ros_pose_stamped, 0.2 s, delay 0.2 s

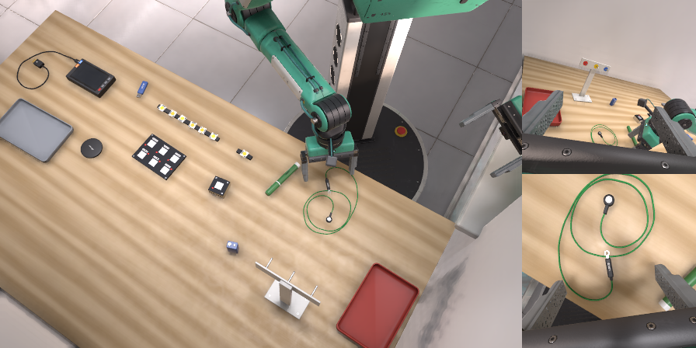R 288 -183 54, 29 1 -96, 4 -100 0, 110. L 378 100 301, 38 -92 -7, -88 -38 27, 110. Camera 794 -361 1220, -41 0 -91, 11 99 -4
right_pose: {position: {x: 0.2877, y: -0.1826, z: 0.0540}, orientation: {x: -0.989, y: -0.018, z: -0.145, w: 0.001}}
right_gripper: {position: 0.1100}
left_pose: {position: {x: 0.3781, y: 0.1003, z: 0.3014}, orientation: {x: 0.658, y: -0.319, z: 0.509, w: 0.454}}
left_gripper: {position: 0.1100}

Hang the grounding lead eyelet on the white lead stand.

right_pose: {position: {x: 0.2920, y: -0.1825, z: 0.0406}, orientation: {x: -0.989, y: -0.018, z: -0.145, w: 0.002}}
right_gripper: {position: 0.0730}
left_pose: {position: {x: 0.3781, y: 0.1001, z: 0.3014}, orientation: {x: 0.658, y: -0.319, z: 0.509, w: 0.453}}
